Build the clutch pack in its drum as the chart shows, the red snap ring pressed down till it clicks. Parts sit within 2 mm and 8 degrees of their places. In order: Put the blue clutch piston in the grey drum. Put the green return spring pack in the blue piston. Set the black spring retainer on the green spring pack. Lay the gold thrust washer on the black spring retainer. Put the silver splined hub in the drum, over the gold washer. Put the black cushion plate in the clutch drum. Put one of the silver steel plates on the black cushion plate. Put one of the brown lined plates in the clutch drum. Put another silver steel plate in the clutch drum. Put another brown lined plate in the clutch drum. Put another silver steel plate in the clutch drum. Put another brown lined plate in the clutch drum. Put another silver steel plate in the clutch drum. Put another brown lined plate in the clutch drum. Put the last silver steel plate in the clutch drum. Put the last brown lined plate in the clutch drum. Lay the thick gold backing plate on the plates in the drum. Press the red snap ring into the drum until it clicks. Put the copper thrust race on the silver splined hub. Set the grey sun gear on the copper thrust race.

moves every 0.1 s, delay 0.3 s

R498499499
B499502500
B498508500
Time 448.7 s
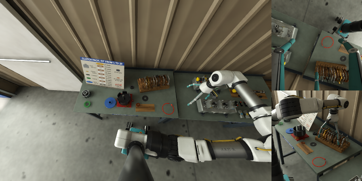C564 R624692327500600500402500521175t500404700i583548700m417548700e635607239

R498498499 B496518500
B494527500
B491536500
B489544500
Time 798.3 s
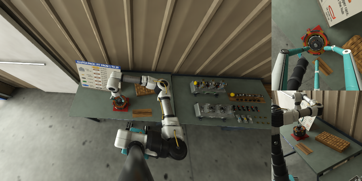C565 R467723334502600501593498537061t500464699i532519700m469519700e554660332

R562484474e560483490
R557485476
R546487480
R534490485
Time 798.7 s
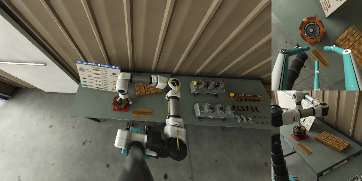C565 R485718327502600502593498537061t500464699i532519700m469519700e572654331

R520494490
hold
hold
hold
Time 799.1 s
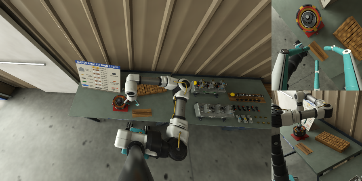C565 R496714322502600501593498537061t500464699i532519700m469519700e581652328

hold
hold
hold
R498499500
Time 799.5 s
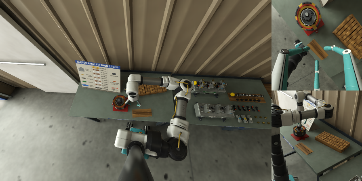C565 R498714321502600501593497537061t500464699i532519700m469519700e584652327

hold
hold
R498499499
hold
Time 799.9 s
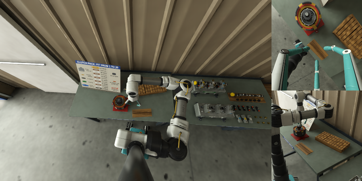C565 R498714321503600501593497537061t500464699i532519700m469519700e583652327

hold
hold
hold
hold
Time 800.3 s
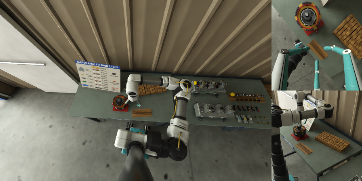C565 R498714321503600501593497537061t500464699i532519700m469519700e584652327

done
